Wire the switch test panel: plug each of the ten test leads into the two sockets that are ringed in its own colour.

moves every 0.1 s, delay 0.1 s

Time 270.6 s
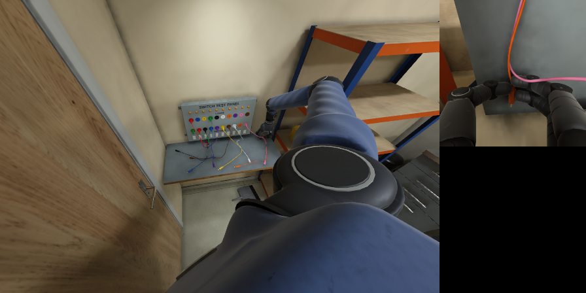C546 R596719493499600506400500495000t500487657i515506658m485514660e608567398 E456546

R498444491500498500500t500509495i500495497m500489495
R495442487499498500500t500511494i500493496m500487494
R490444483498497501500t500513492i500491494m500485492
R481449479498496501500t500515491i500489493m500484491
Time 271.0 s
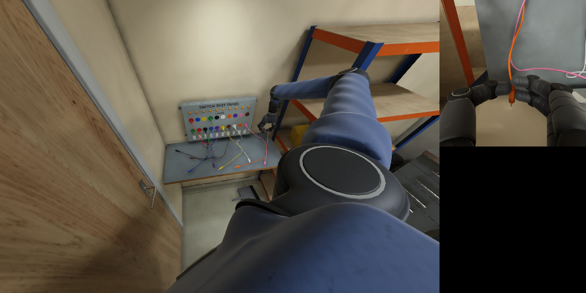C546 R595696490499600506400500493001t500487657i515506659m485514661e621558391 E456546

R470456475498496500500t500517489i500488492m500482490
R460467472498496500500t500519488i500486491m500481489
R452475472498496501500
R448484474498496501500m500480489
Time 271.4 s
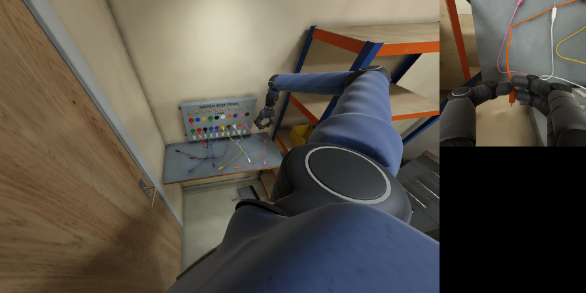C546 R578678478498600505401499486000t500488657i515505658m485514661e630553384 E456546

R445492477
R445500482499498500500
R446507489t500517489i500488493m500481490e473500523
R455512498499499501500t500516491i500489494m500482491e469499525
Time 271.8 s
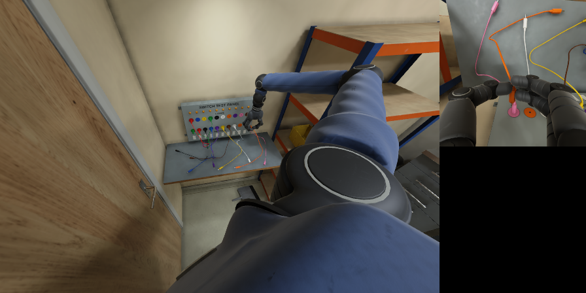C546 R557678471498600504401499483000t500488658i515505658m485514661e626554387 E456546

R467515509t500516490i500489493
R481517514t500518488i500487491m500480489
R492514513t500519487i500486491m500479488
R498508509
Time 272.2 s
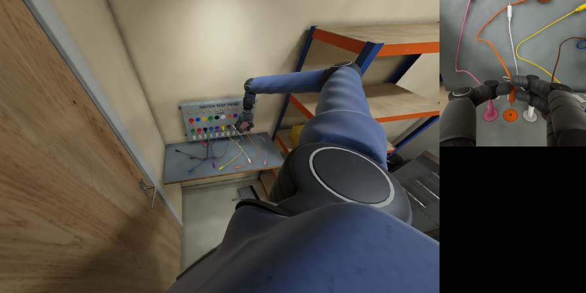C546 R545686476498600503402498482000t500488658i515505659m485514661e613554397 E456546

R500503504
Rt500517489i500488492m500482490
Rt500513492i500491495m500484492
Rt500510494i500494496m500487494
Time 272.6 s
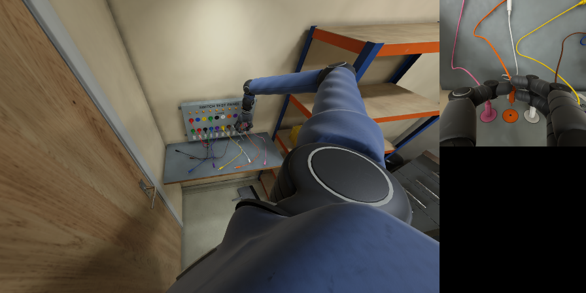C546 R545687477497600503402498482000t500488658i515505659m485514661e611555398 E456546

Rt500509495i500494496m500488494
Ri500494496
hold
hold
R501497503502499500500
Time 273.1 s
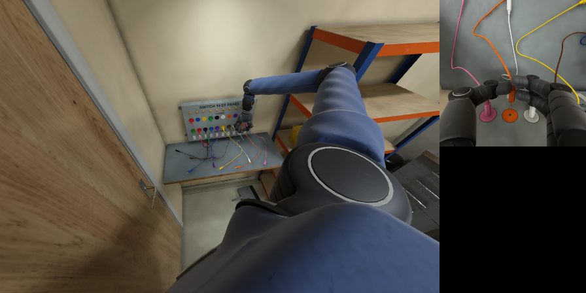C546 R545687477497600503402498482000t500487659i515506660m485514662e611555398 E456546

R501497507503499501500
R500497510502499501500
R499498510502499500500
R498499507
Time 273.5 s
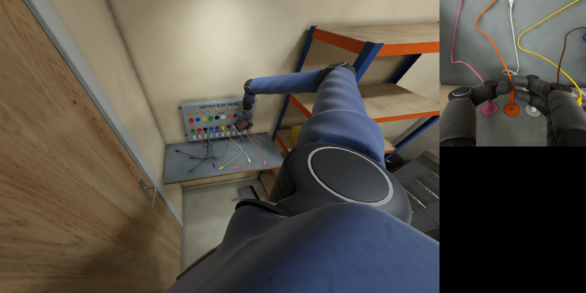C546 R545687482496600506402498481000t500487659i515506660m485514662e611555398 E456546

R499500504
R500500502
R500500502
R499499502
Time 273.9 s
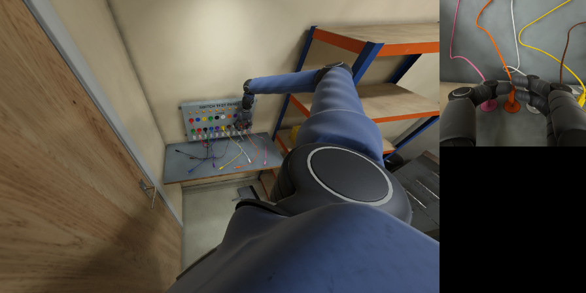C546 R544688484497600507402498480000t500487659i515506660m485514662e609555399 E456546

R499497502
Rt500512493i500492495m500486493
R500498500t500514492i500490494m500484492
Rt500515490i500489492m500483490
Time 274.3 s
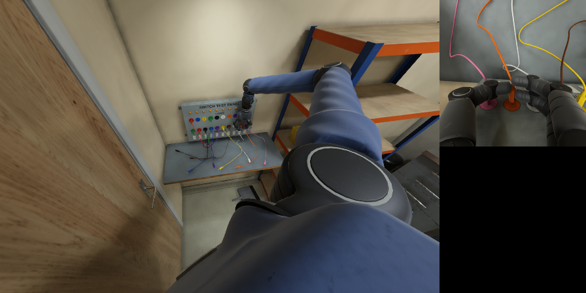C546 R544687485497600507402498480000t500487658i515506660m485514662e608555399 E456546

Rt500517489i500487492m500481489
Rt500520486i500485490m500479487
R499498501
R499498503
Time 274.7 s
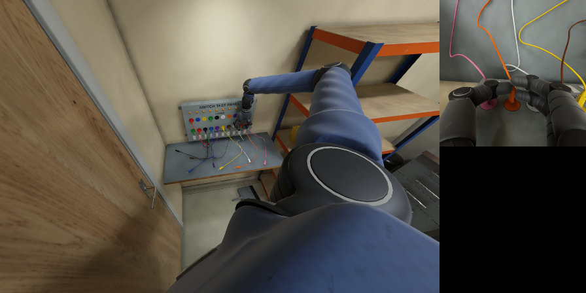C546 R544687485497600507402498480000t500488658i515505659m485514662e608555399 E456546

R499498504
R498497505
R498497506
R498498507
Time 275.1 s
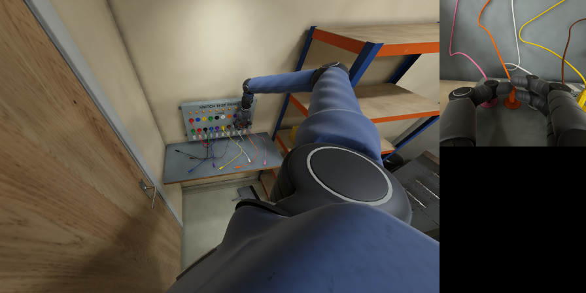C546 R544687487497600507402498480000t500488658i515505659m485514662e607556401 E456546

R498498509
R498498510
R498498511
R498499511
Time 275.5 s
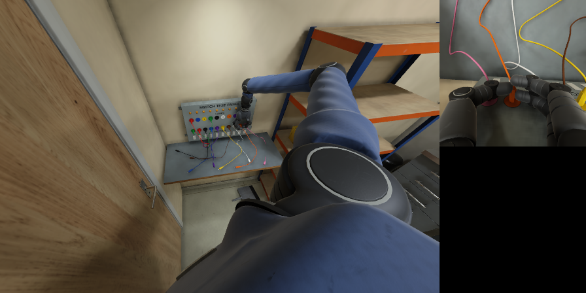C546 R544687489497600507402499481000t500488659i515505660m485514662e605556402 E456546

R498498511
R498496511
hold
hold
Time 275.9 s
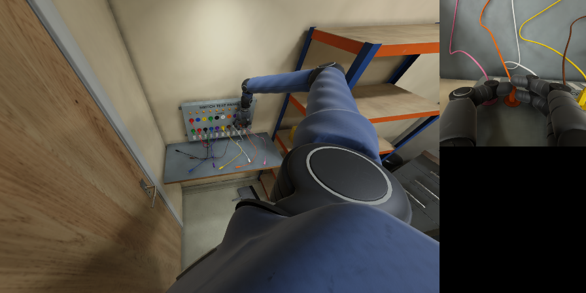C546 R544687489498600507402499481000t500488659i515505660m485514662e605556403 E456546

R499497507t500517487i500488491m500481489
R500498503t500506494i500499496m500491494
R500498501t500493500i500512499m500503497
R501498500499500501500t500489500i500515500m500508499
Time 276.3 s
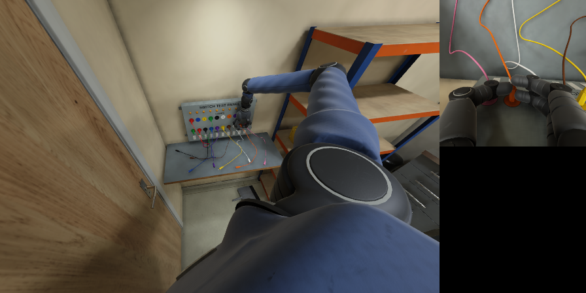C546 R544687488497600508402499480001t500488658i515507660m485514661e606556402 E456546

R501498499t500487501i500516501m500509500
R502498495t500487502i500510501m500507501
R504492489t500489503i500504500
R506485483t500491503i500499500m500501500
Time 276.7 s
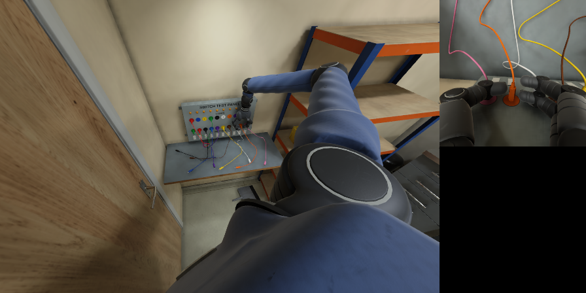C546 R544687487497600507402499481023t500477658i515523660m485522660e607556400 E456546

R512479473t500499501i500499500m500499500
R520478464t500504499
R529484459500497500500
R535492457499492500500
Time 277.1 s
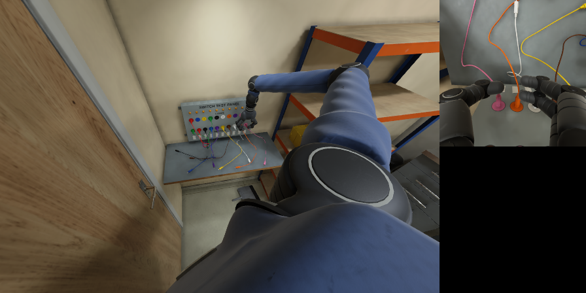C546 R551679475497600507402498480025t500474659i515522660m485522660e619554393 E456546

R537497459499478500500t500502500
R534500464499463500500
R529503469499457500500
R523506473500457500500e518502480
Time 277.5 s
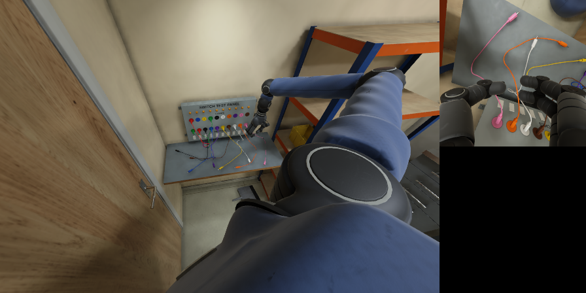C546 R566679459495600505418499443023t500477659i515522660m485522660e636553379 E456546

R520509476500456500500e513503485
R519511477500455500500e510502488
R516514479500456500500e506499492
R515517480500457500500e503500496
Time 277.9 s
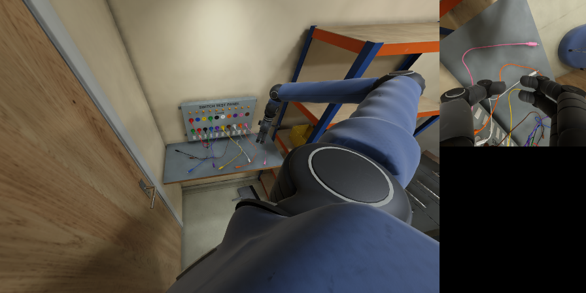C546 R575684449493600501471499404023t500477659i515522660m485522660e644553371 E456546

R513519481500456500500e500501499
R512520481501456500500
R512522481501456501500
R513523480501456500500
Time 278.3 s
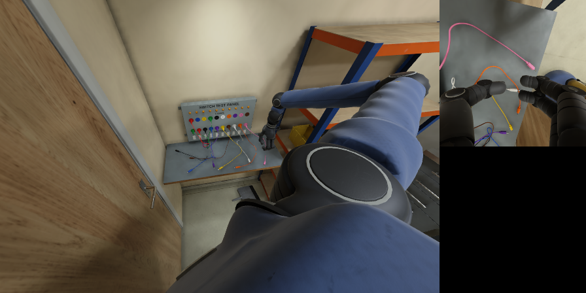C546 R581693441494600497537499407023t500477659i515522660m485522660e645553369 E456546

R513525481501457500500
R512528481501460501500
R511531482500467501500
R509531486500476500500
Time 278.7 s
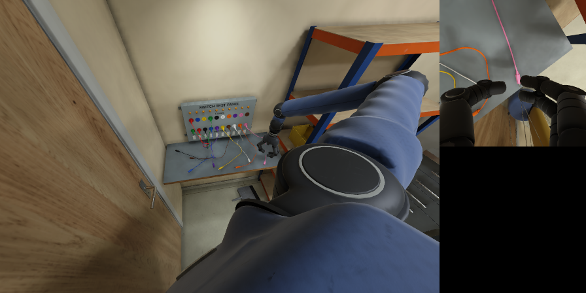C546 R586706433496600494585500447023t500477659i515522660m485522660e644552370 E456546

R505526492501487500500
R502519496
R500510498
R500503498
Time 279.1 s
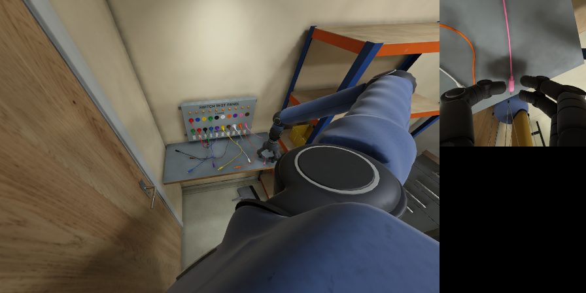C546 R588718430498600494592500462023t500477659i515522660m485522660e640554374 E456546

hold
hold
hold
hold
hold
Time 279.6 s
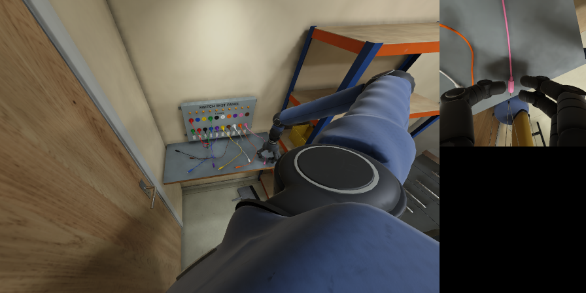C546 R588718430497600494592500461023t500477659i515522660m485522660e640554375 E456546

R499508499500499500500
R499517499500498500500
R499517499
R500513499t500504500i500496500m500496500
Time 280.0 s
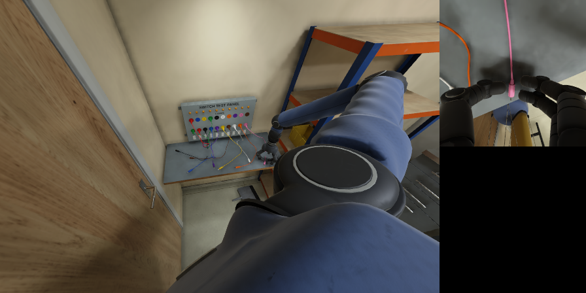C546 R588724430498600494593500463023t500477659i515522660m485522660e637555378 E456546

R500507499i500495500m500495500
Rt500504500m500495500
R500501498t500503500i500497501m500495500
Rt500503500i500497501m500495500
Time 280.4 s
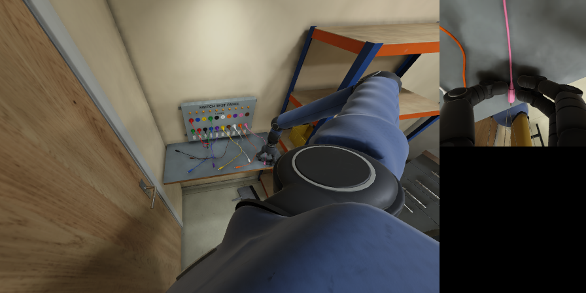C546 R588726431498600494593500463013t500481658i515517659m485517660e636556379 E456546

Ri500497501m500495500
Rt500500501i500497502m500498500
Rt500498501i500497502m500501500
Ri500497502
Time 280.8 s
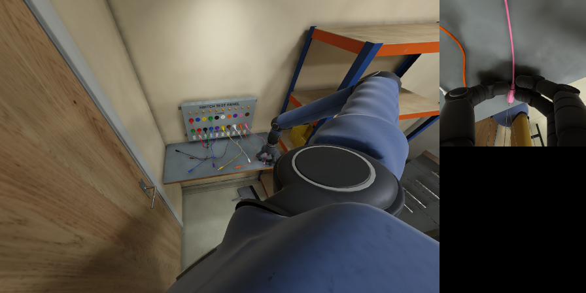C546 R588726431498600494593500463008t500483658i515514659m485514660e636556379 E456546

Ri500497502
Ri500497502
Ri500497502
Ri500497502
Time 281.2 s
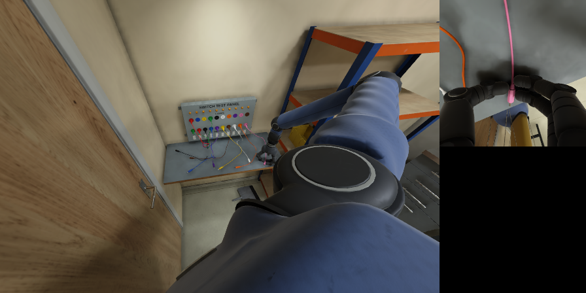C546 R588726431498600495593500463008t500482658i515510659m485515660e636556379 E456546

Ri500496502
hold
Ri500496501
Ri500496501
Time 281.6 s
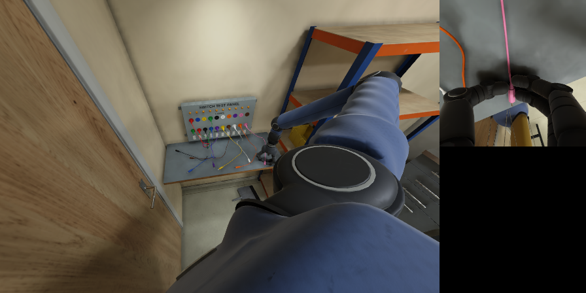C546 R588726431498600495593500463007t500482658i515506659m485515660e636556379 E456546

Rt500505498i500498499m500496498
Rt500513494i500493496m500489495
Rt500519489i500488492m500484491
Rt500519488i500487492m500483490
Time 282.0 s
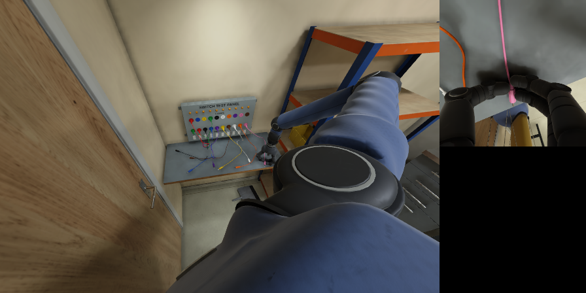C546 R588726431498600494593500463002t500484657i515504658m485514660e636556379 E456546

Rt500518489m500483491
Ri500487493
R499496498
R499489498m500482491
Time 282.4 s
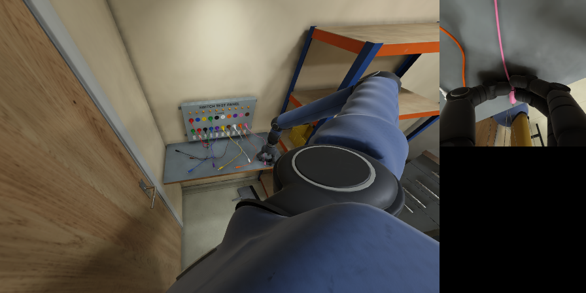C546 R588725431498600494593500463000t500486657i515503658m485514660e636556379 E456546

R499478499500501500500
R499464499500503500500t500515492i500490494m500484492e514494485
R499453499500510500500i500489494e519494479
R497443499500523500500t500517490i500488493m500483491e523495474
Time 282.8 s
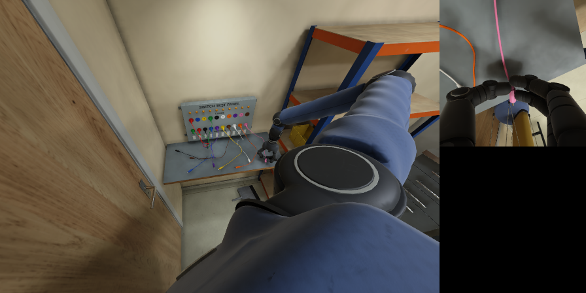C546 R588711430497600495590500456000t500486657i515503659m485514661e644553371 E456546

R495440500500535500500t500519488i500486491m500481489e522496475
R495442501499542499500e517498478
R493446502499545499500i500485491m500480489e513500483
R491451505499545499500e508501489
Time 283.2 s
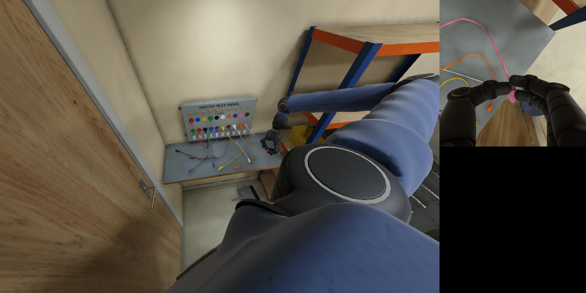C546 R586690432495600497557501418000t500487658i515503659m485514661e651552362 E456546

R489456507499544499500e503502496
R486460511499544499500t500520487i500485490e498504503
R483463515499544499500
R478466519499544499500
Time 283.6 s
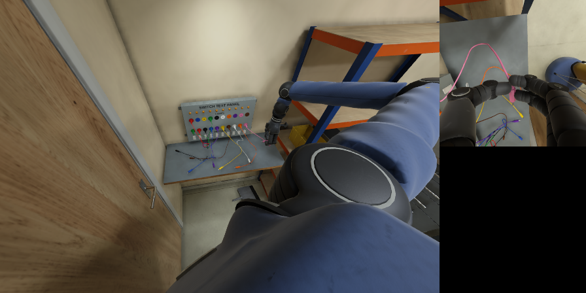C546 R580671436495600501494500400000t500487658i515502659m485514661e654553357 E456546

R475470522499544499500
R473474525499544499500
R471476528500544499500
R465481532500544499500
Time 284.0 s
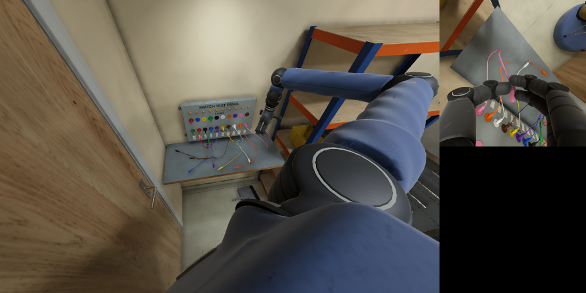C546 R570659447496600503433499426000t500487658i515502659m485514661e648552366 E456546

R460486536500543499500
R459493539500536499500
R461500540500526500500
R470507535500515500500
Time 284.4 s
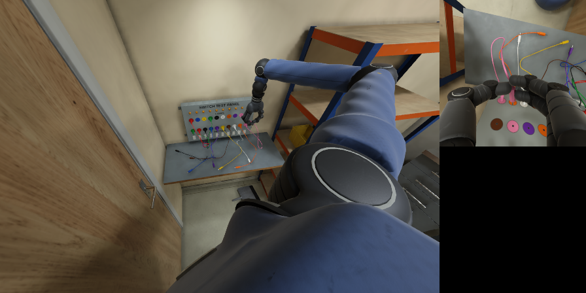C546 R553655463499600503403500474000t500487658i515502659m485514661e632551383 E456546

R480511530e468500525
R490511523e478499516
R496509516
R499505508
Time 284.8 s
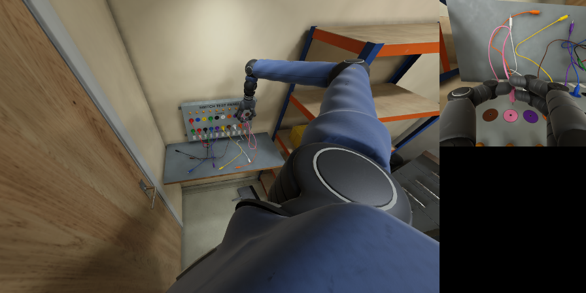C546 R545660476499600503401500483000t500487658i515502659m485514661e618551393 E456546

R500502502t500519487
R501500499t500516490i500488492m500483491
Rt500514491i500489493m500484492
hold
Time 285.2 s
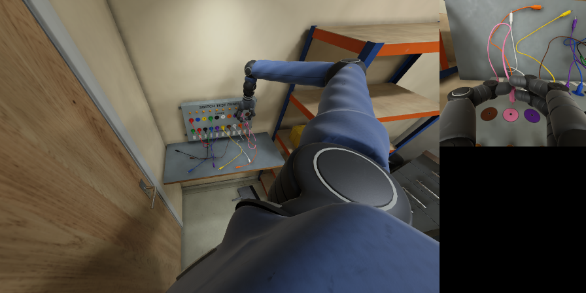C546 R545662478499600503402500483000t500487658i515502660m485514661e616551395 E456546

Rt500515491
hold
hold
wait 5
R499497502504502501500
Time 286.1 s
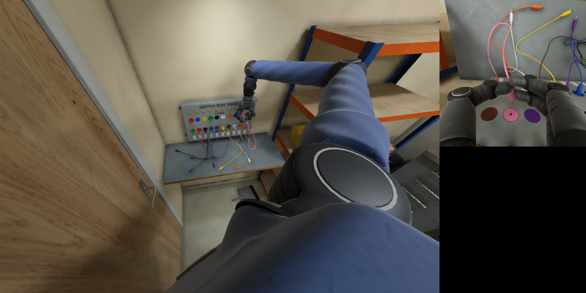C546 R545662478499600504402500482000t500486659i515502660m485513661e616551395 E456546

R498497506507504501500
R499497509506504501500
R498497509504502501500
R498498507
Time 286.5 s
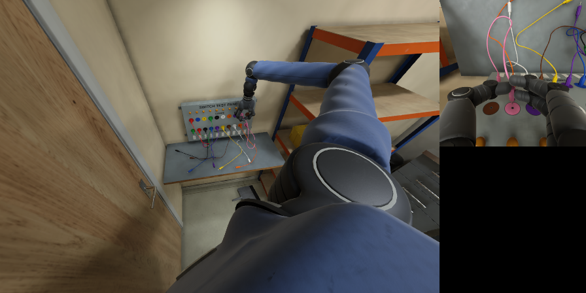C546 R544661482498599511401500487000t500486659i515502660m485513661e618551394 E456546

R498500504
R499500503501500500500
R500499502
R499498502
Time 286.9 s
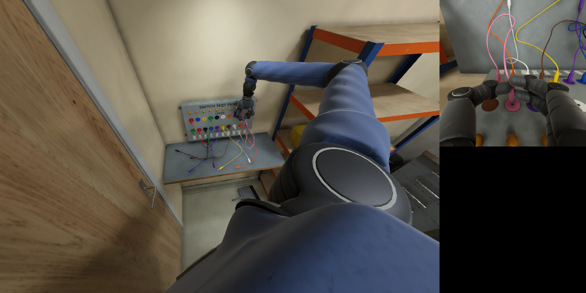C546 R544662484498599512401500487000t500486659i515502660m485513661e617551394 E456546

R499497502
Rt500517489i500487492m500483491
Rt500516490i500488492m500484491
Rt500518488i500487491m500482490
Rt500520487i500485490m500480489
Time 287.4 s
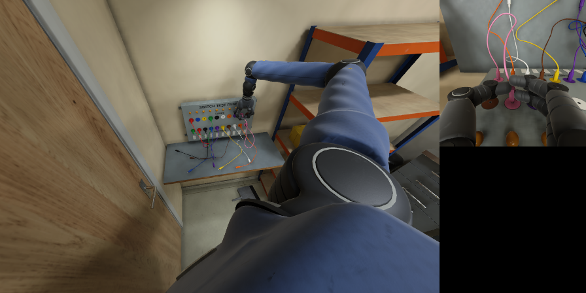C546 R543662485498599512401500487000t500486659i515502660m485513662e616551395 E456546

Rt500521486i500484489m500480488
R500498500
R499498502
R499498503
R499498504
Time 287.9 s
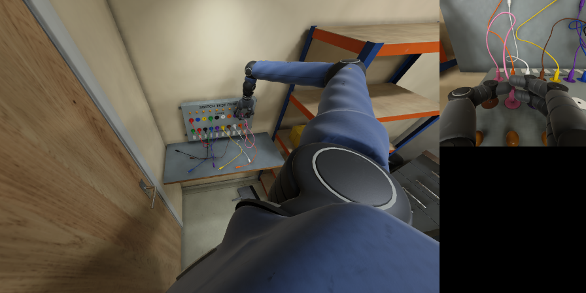C546 R543662486498599512401500487000t500487659i515502660m485513662e615551395 E456546

R499497505
R499497506
R498498507
R498498509
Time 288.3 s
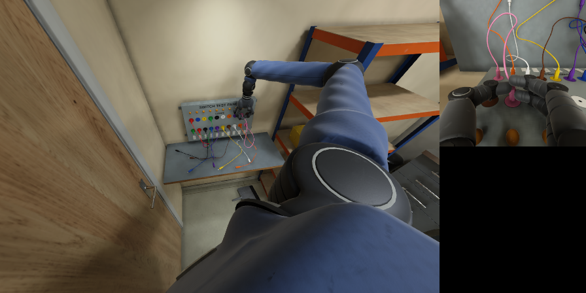C546 R543662487498599512401500487000t500487659i515502660m485514662e614551397 E456546

R498498509
R498498510
R498497510
R499496510
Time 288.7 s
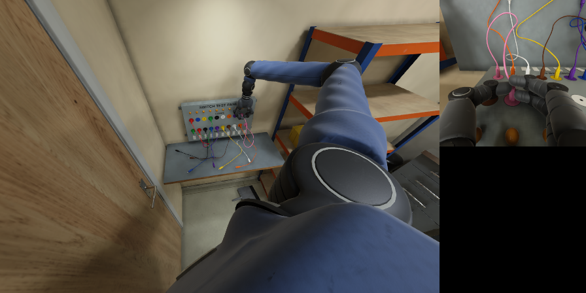C546 R543662489498599512401500487000t500487659i515502660m485514662e613552398 E456546

hold
R499495510
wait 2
R498497512
R498498513
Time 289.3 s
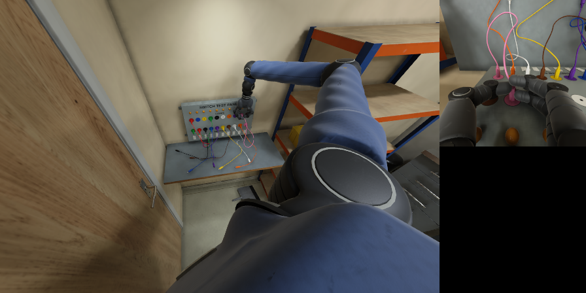C546 R543662489498599512401500487000t500487659i515502660m485514662e613552398 E456546

R497497513
R498495513500501501500
hold
hold
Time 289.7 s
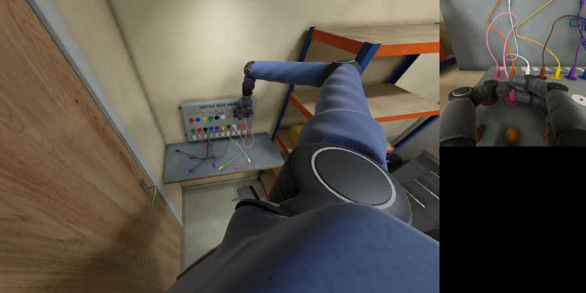C546 R543662490498599512401499487000t500487659i515502660m485514662e613552399 E456546

R498496509t500518487i500487490m500481489
R499497505t500507494i500500496m500492494
R500497502t500494499i500514499m500504497
R500498500t500490499i500514499m500508498
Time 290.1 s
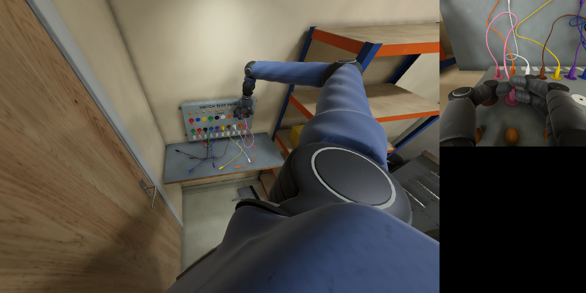C546 R543662489498599513401499487000t500487659i515504660m485514661e614552397 E456546

R500498499t500488500i500518500m500508499
R500496494t500492501i500512501m500508500
R501488488t500497500i500506501m500505500
R500481481t500501500m500502500
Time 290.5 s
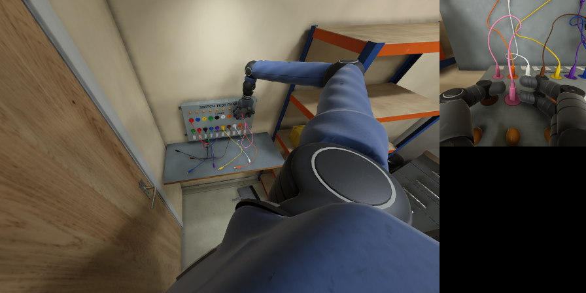C546 R543662487497599513401499487024t500476658i515522659m485523660e615552395 E456546

R490477473m500499500
R477477468
R461483468
R451490470499499499500e481496513
